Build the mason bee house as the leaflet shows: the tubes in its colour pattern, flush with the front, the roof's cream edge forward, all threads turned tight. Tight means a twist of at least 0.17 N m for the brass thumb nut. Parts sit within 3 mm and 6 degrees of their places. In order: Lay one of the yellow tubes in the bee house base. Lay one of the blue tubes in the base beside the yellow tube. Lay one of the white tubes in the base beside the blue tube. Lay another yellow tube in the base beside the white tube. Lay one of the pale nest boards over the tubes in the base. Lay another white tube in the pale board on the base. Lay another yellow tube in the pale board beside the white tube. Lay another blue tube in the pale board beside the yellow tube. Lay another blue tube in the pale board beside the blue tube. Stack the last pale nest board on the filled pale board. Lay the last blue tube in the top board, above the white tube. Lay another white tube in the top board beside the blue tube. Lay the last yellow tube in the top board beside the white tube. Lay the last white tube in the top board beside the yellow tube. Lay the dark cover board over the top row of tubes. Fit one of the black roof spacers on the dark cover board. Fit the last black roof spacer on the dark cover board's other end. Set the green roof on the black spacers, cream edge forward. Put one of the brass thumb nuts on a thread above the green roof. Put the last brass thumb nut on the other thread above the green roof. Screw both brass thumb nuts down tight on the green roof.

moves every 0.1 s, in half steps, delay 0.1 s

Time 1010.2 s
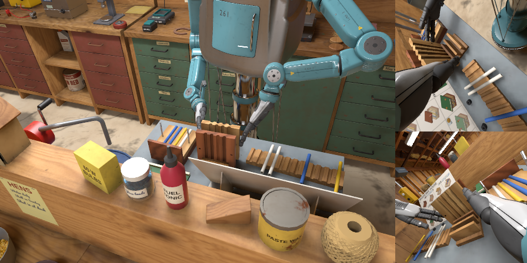C540 R513693481582512444443502418029t555604574i527643597m504653603e498654589 L554683447541579454585449488028t556396574i526357597m504350606e623613456

R509500495 L491500503
R509500497m501501497 L493500503
Rm501501497 Lm501494492
Rm501501497 Lm501493491
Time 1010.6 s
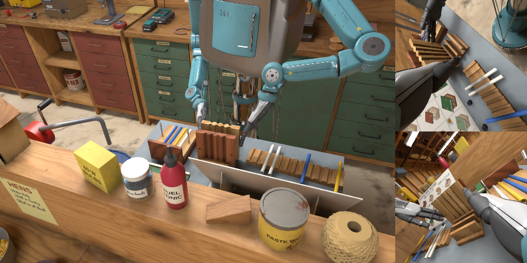C540 R513693481581512443442501418030t555604574i527644596m504654602e499654589 L553683448541579454585449489027t556396574i526357597m504352607e622613455

Rm500500497 Lm501493493
R504496499 L494498501m500491490
R504484499i500498503m500498499e483500507 L494484501
R504466499m501501497 L493464503m500494493
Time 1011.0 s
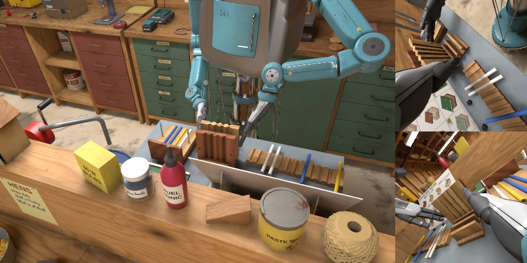C540 R513691481581512443442502418031t555604574i526646594m504655598e498654590 L554682447541579455585449489028t556396574i526357597m505349605e622613455

R504442499i501496505m501498501 L495440505m500493491
R504426501502496500500i501497504 L495428505502502502500
R500434510511496496500m500498503 L492444513504502501500m500492490
R501452520518496491500i501496504m500499503 L485470526506502499500m500492489
